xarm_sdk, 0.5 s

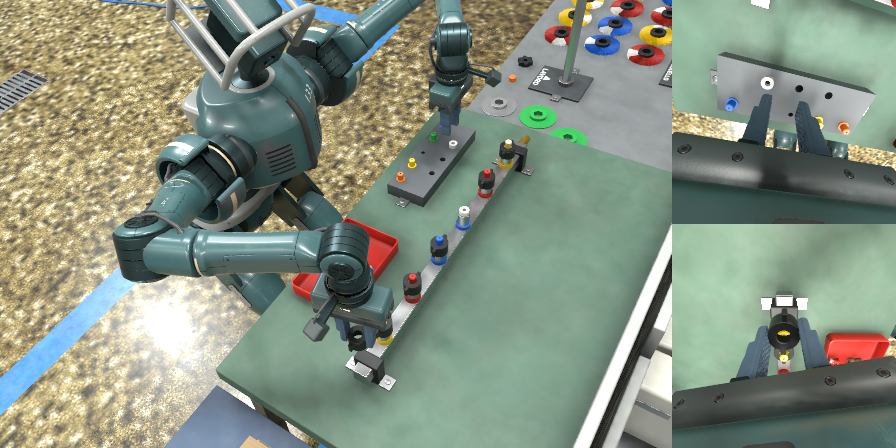R 494 -333 154, 0 0 -100, -97 -23 0, 31. L 363 230 113, 0 0 -100, 1 -100 0, 28. Base. Camera 829 -722 986, -44 50 -74, 82 56 -11
right.set_servo_cartesian([494.0, -333.3, 154.4, -179.8, 0.0, -76.7])
right.set_gripper_position(242)
left.set_servo_cartesian([362.6, 229.9, 112.6, 179.9, -0.2, 0.9])
left.set_gripper_position(217)
base.move(0.0, 0.0, 0.0)

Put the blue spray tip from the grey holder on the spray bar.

right.set_servo_cartesian([494.1, -333.2, 154.3, -179.8, -0.1, -76.7])
right.set_gripper_position(3)
left.set_servo_cartesian([314.4, 301.5, 86.2, 180.1, 0.1, 0.9])
base.move(0.0, -0.1, 0.0)
